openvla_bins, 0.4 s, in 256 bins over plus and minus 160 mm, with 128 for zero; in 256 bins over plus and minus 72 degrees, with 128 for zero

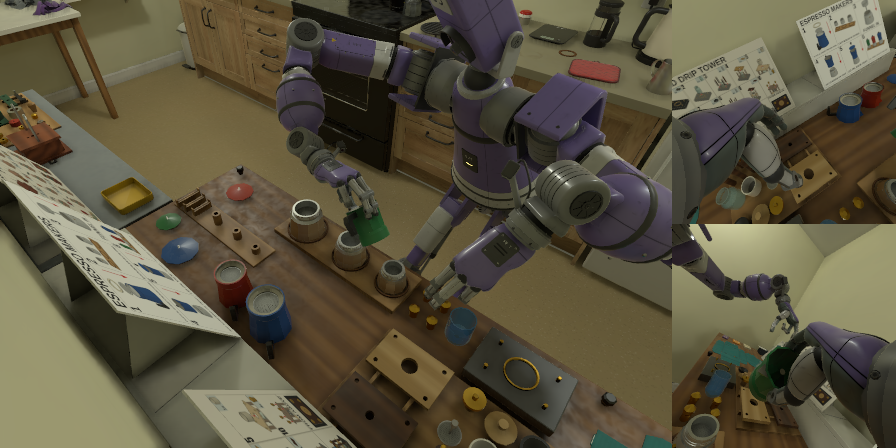R 58 -23 867, 42 90 8, 34 -7 -94, 59, tips 17 11 125, 24 84 125, 7 85 125, -11 43 56. L 191 97 659, -16 54 83, 79 -43 44, 75, tips 15 -2 124, 24 -92 126, 6 -91 125, -10 -41 66. Base. Camera 832, 0 -72 -70

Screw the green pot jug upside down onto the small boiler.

150 136 135 124 67 126 118 128 128 128 128 128 128 128 128 128 128 128 128 153 141 114 108 140 120 197 128 128 128 128 128 128 128 128 128 128 128 128 128 128 128
